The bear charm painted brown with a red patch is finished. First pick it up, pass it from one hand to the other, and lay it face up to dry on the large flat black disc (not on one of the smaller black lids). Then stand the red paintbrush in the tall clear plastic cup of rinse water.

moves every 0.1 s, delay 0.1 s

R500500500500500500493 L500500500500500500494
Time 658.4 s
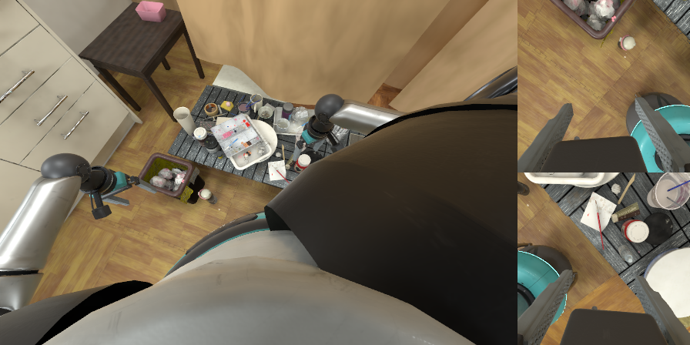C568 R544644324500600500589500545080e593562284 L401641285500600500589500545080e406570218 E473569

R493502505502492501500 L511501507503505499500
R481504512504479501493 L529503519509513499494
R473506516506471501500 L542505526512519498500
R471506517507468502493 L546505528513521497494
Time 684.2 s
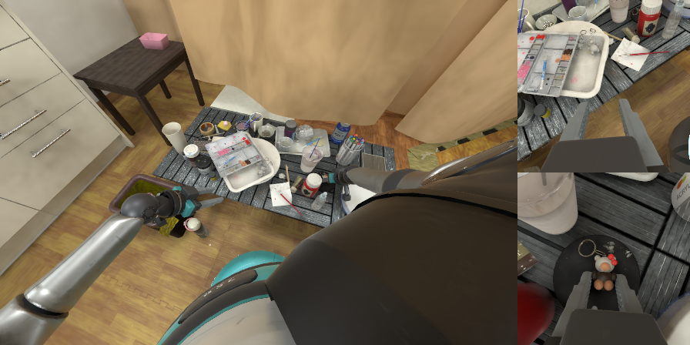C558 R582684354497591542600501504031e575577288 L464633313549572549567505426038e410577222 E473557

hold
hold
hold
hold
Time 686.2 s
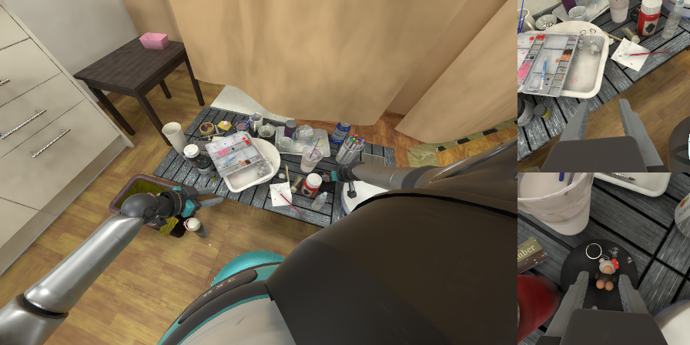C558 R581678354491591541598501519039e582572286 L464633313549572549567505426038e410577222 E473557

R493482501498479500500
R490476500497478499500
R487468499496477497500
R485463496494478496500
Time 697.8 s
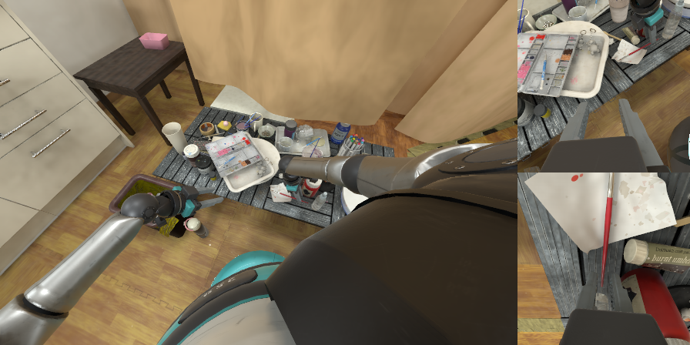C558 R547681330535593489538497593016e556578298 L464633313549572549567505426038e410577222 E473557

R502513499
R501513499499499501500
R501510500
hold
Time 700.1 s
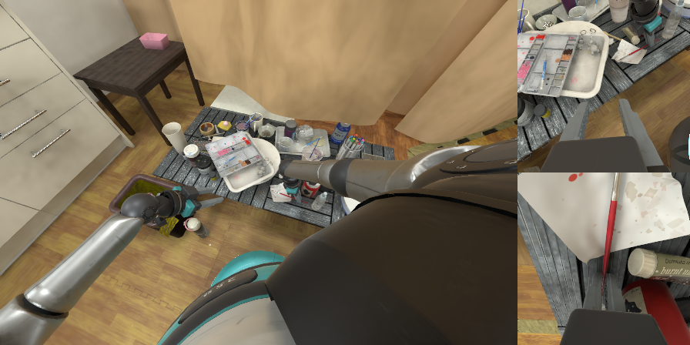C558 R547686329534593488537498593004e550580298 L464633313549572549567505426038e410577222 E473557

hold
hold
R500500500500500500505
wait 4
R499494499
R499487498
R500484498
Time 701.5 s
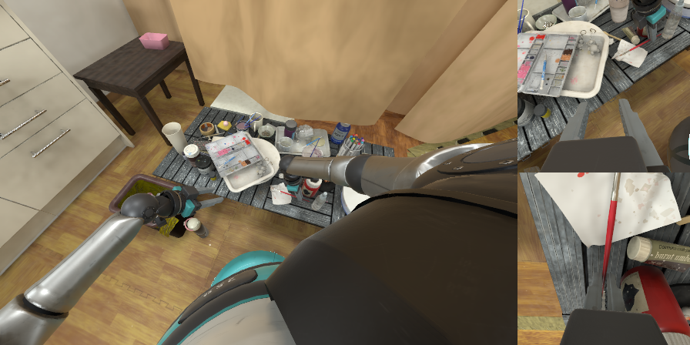C558 R547679329535593489536498593004e559578298 L464633313549572549567505426038e410577222 E473557

hold
R495500495500507500500
R491501490500515500500
R489501487500518500500
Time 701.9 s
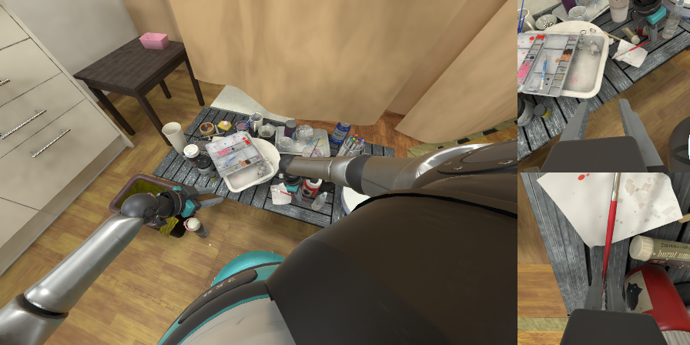C558 R546679327534593486543498590004e558578298 L464633313549572549567505426038e410577222 E473557

R489501487500518500500
R489501488500518500500
R490502489500518501500
R491504491500514501500
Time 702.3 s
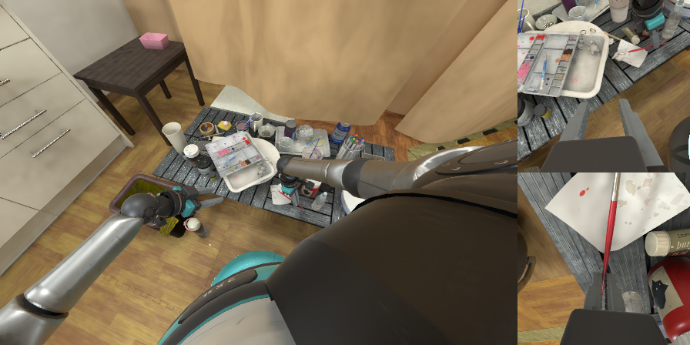C558 R541680322529593478566498575004e557579297 L464633313549572549567505426038e410577222 E473557

R494507492500510500500
R497511496500505500500
R499513499
R499510500
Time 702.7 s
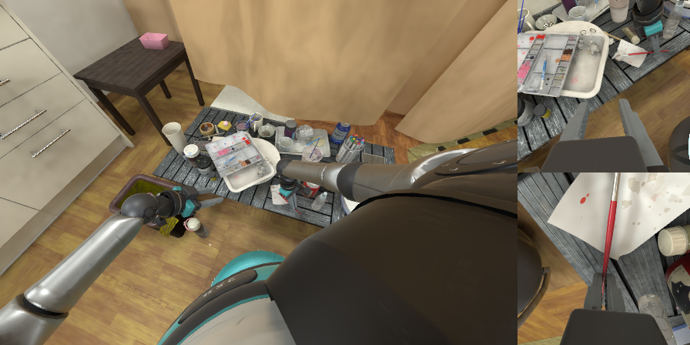C558 R539683319525593474575498567004e554581295 L464633313549572549567505426038e410577222 E473557

R499507500501500500510
R500504501
hold
R500500500
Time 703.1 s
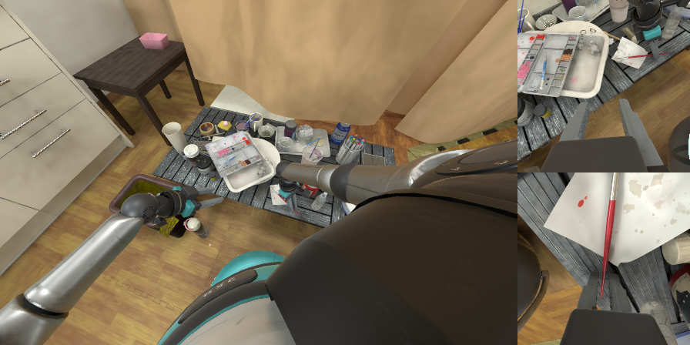C558 R539686319525593475575498566014e550582295 L464633313549572549567505426038e410577222 E473557

hold
R501500500503500504500
R501500500506500508500
R502500499510500510500
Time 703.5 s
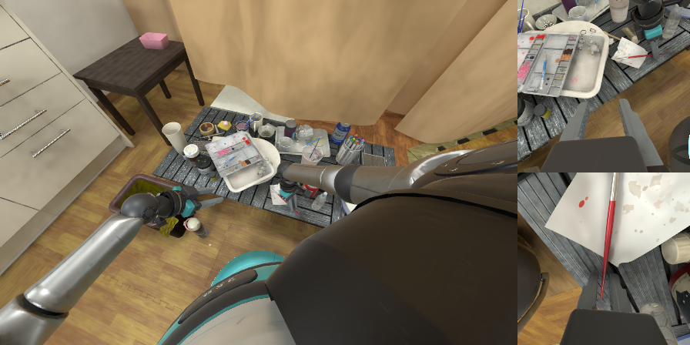C558 R539686319522595477575499567014e553582294 L464633313549572549567505426038e410577222 E473557

R501501499513500512500
R501501499514500513500
R501501499514500513500
R501500499514500513500
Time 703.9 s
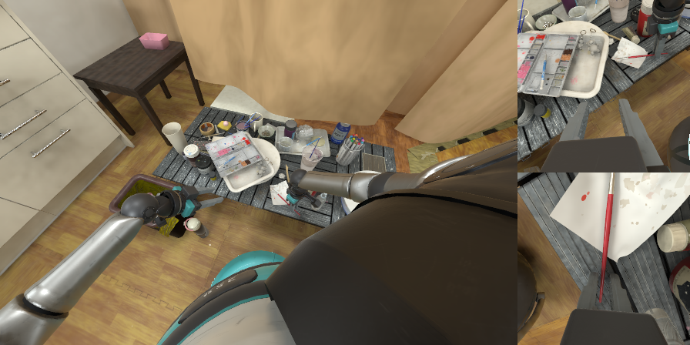C558 R539686319505600496575499566014e569580288 L464633313549572549567505426038e410577222 E473557

R501499499514500513500
R501499499514500512500
R501499499514500512500
R501499499514500513500
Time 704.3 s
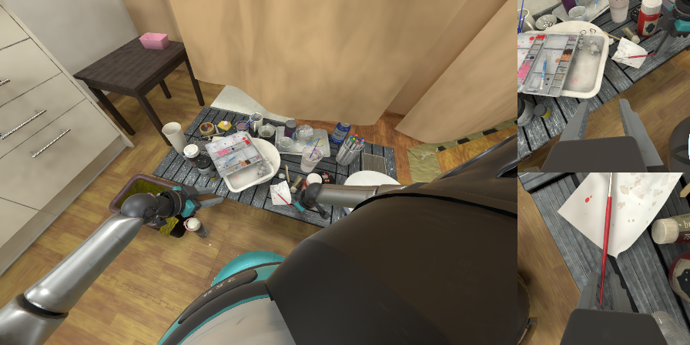C558 R540686318487598516575499566014e580577280 L464633313549572549567505426038e410577222 E473557

R501499499513500512500
R501499499508500507500
R500500500503500503500
hold
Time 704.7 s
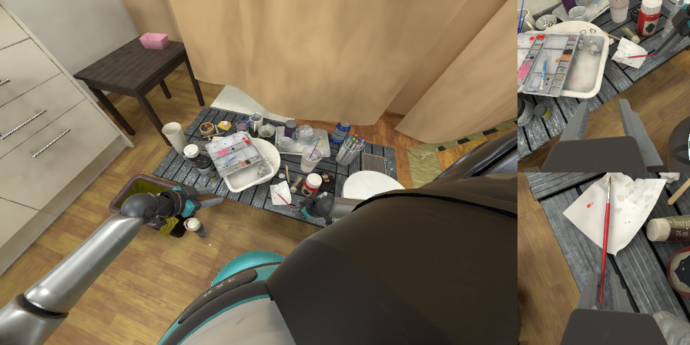C558 R540685318473592530575500566014e585576272 L464633313549572549567505426038e410577222 E473557

R500500500
R500500500
R500502499
R500504499500500500496
hold
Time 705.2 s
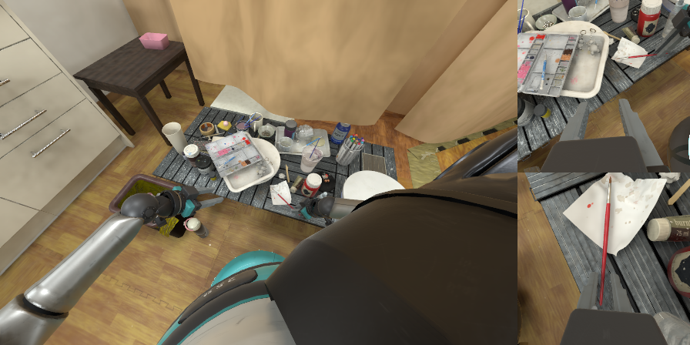C558 R540686318473591531575500566014e585577271 L464633313549572549567505426038e410577222 E473557

R500502500500500499496
R501502501500500499497
hold
R503502503501500499497
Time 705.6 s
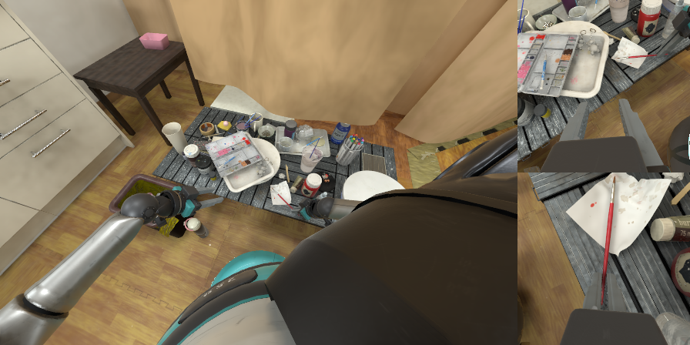C558 R539686317473591530575500566004e584577271 L464633313549572549567505426038e410577222 E473557

hold
R500502500500500500500
R500502500499500500505
hold
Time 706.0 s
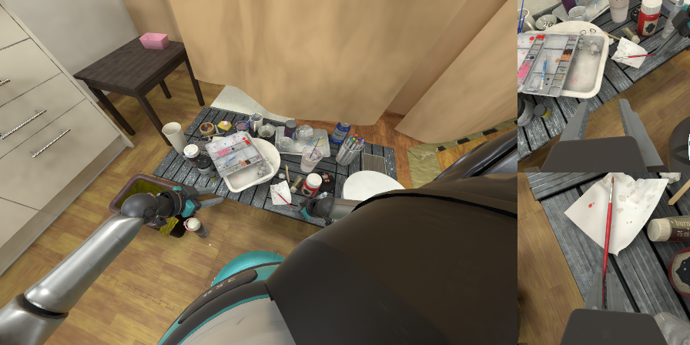C558 R540686318473591531575500566003e584577271 L464633313549572549567505426038e410577222 E473557

hold
hold
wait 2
R501491499
R501479500500499499500
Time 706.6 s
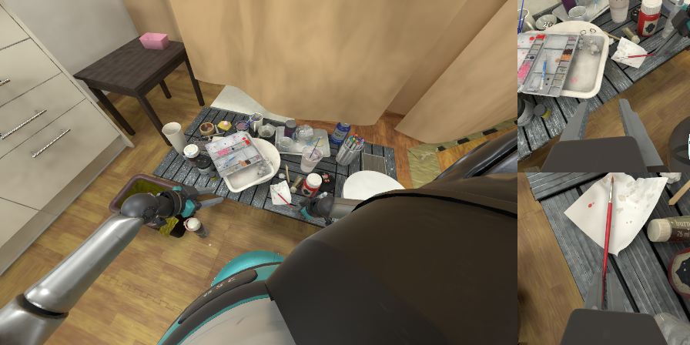C558 R540685318473591530575500566003e584577272 L464633313549572549567505426038e410577222 E473557

R505469506500496493500
R508466510500494488500
R506478507500495490500
R502492503
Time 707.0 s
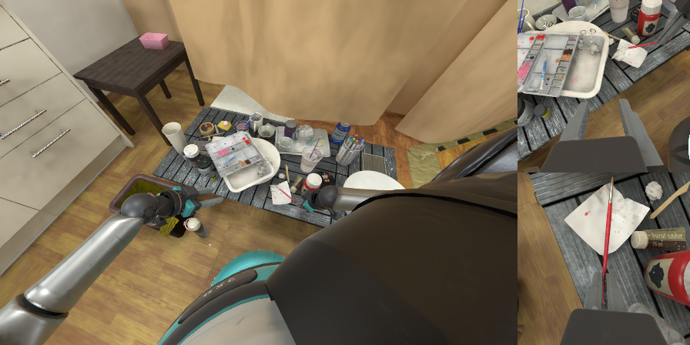C558 R542673320482594529570492571003e591570273 L464633313549572549567505426038e410577222 E473557

hold
hold
R507481508500494490500e504488515
R514462516499489480500
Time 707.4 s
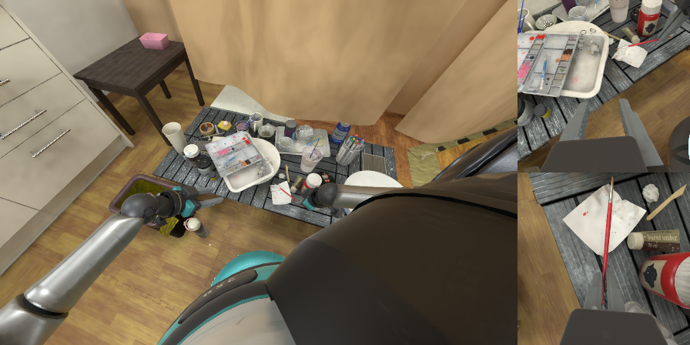C558 R543672321484595529569490572003e591569274 L464633313549572549567505426038e410577222 E473557

R517453520499487475500
R518453520499486474500
R518453521499486474500
R517453521499486474500
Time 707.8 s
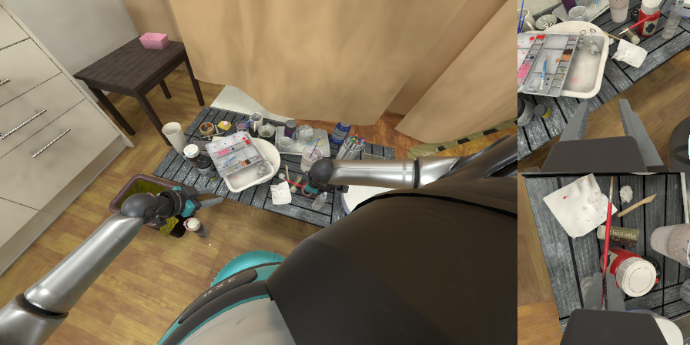C558 R550652329513595528545469584003e593560285 L464633313549572549567505426038e410577222 E473557

R515455522499486474500
R513458523499487474500
R509466521500487475500
R507474517500486475500
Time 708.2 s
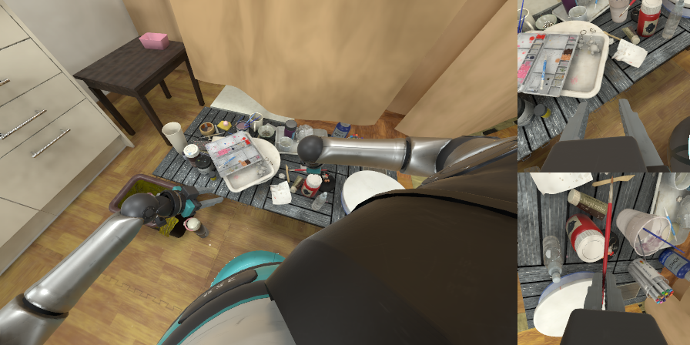C558 R556633339541585532513459590003e589558292 L464633313549572549567505426038e410577222 E473557

R505479516500486474500
R504479517500487474500
R503479518500487474500
R502480518500486475500
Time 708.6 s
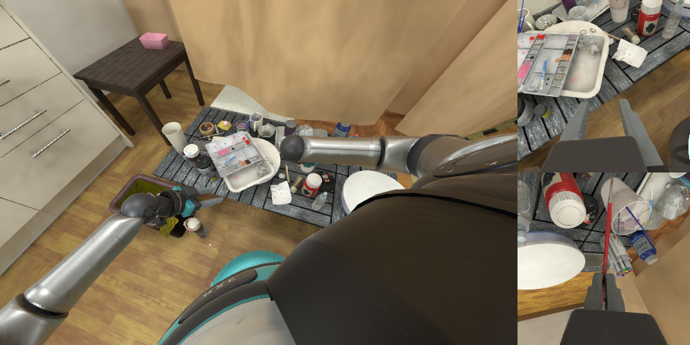C558 R558623346562565543479461590003e582563297 L464633313549572549567505426038e410577222 E473557

R501481518500486475500
R501482518499486475500
R501486517499488477500
R502492515500489479500
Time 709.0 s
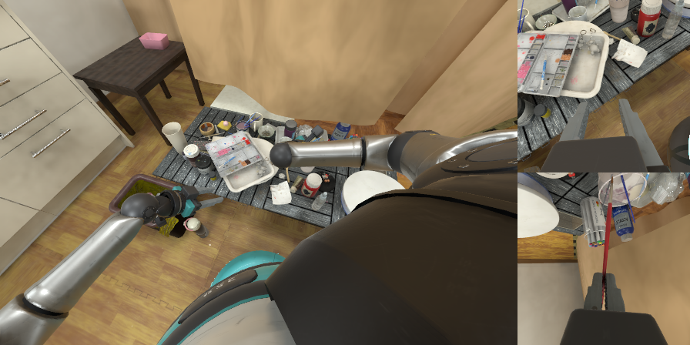C558 R559616354572541556449476583003e575564302 L464633313549572549567505426038e410577222 E473557

R502500512500489481500
R502505510500491484500
R501504506500495491500
hold
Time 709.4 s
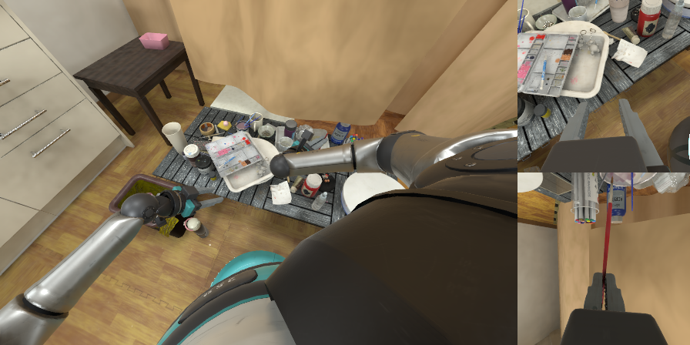C558 R560616359572522566434491575003e571566303 L464633313549572549567505426038e410577222 E473557

hold
hold
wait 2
R501501500
hold
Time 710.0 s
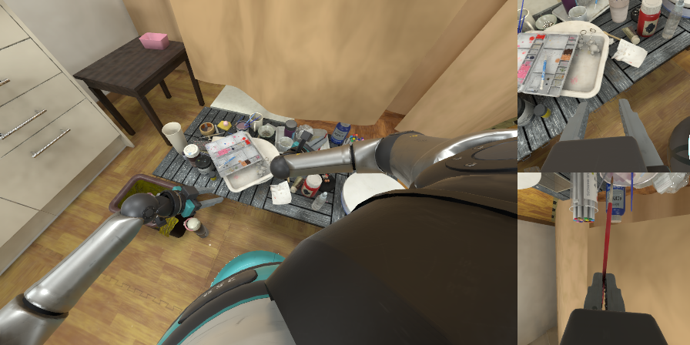C558 R559616359571522567433492574003e571566303 L464633313549572549567505426038e410577222 E473557

hold
hold
R501509501
R501517503
R501523504
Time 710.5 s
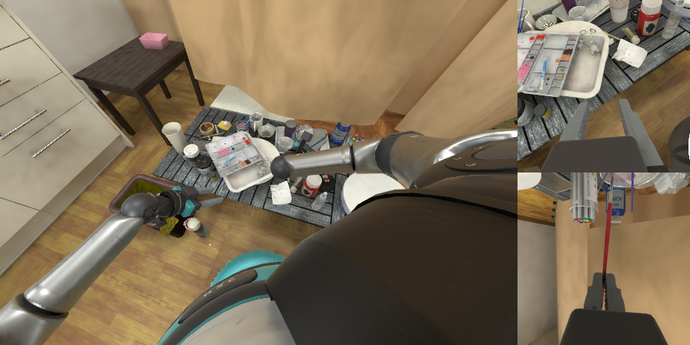C558 R560618359572522566434492574003e569568302 L464633313549572549567505426038e410577222 E473557

R502525504
R502528504
R502529505
R502530506
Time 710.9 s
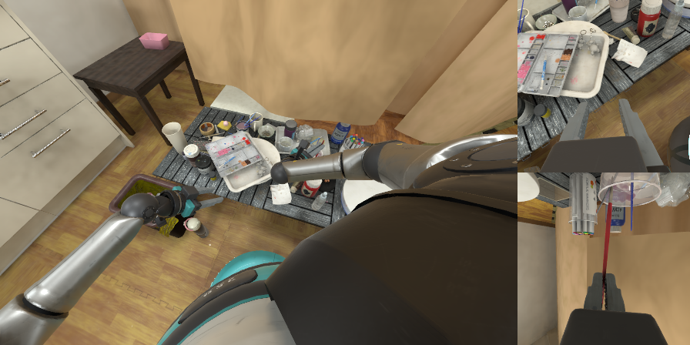C558 R561628361572521566434492574003e565572301 L464632313549572549567505426038e410577222 E473557

R502530506
R502529505
R502526504
R502522504
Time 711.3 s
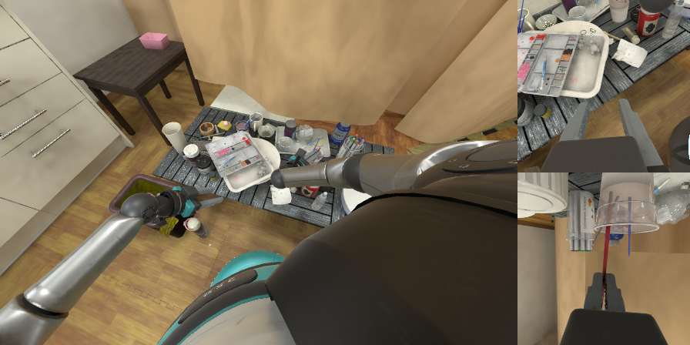C558 R562641364572521566434492574003e556578299 L464633313549572549567505426038e410577222 E473557

R501518503
R500510502
hold
R500500500
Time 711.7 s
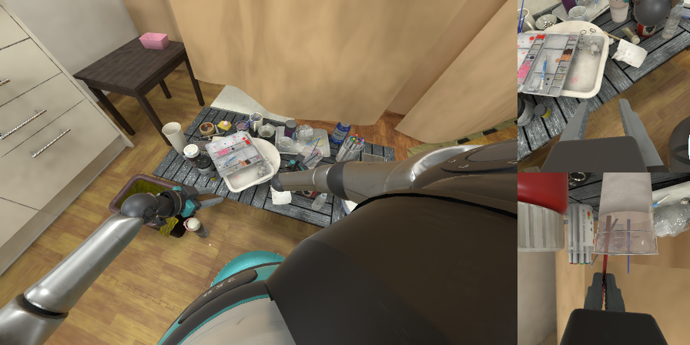C558 R562648365572522566433492574003e548581297 L464633313549572549567505426038e410577222 E473557

hold
hold
R501502500
R501504501
R500505501
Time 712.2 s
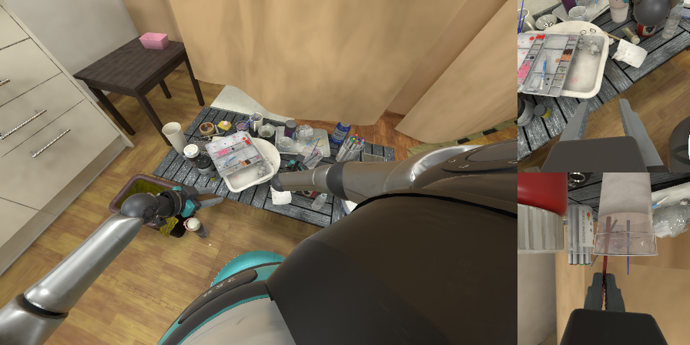C558 R562649365572522566434492574003e548582297 L464633313549572549567505426038e410577222 E473557

R499504501
R500504501
R500505501
R499500499
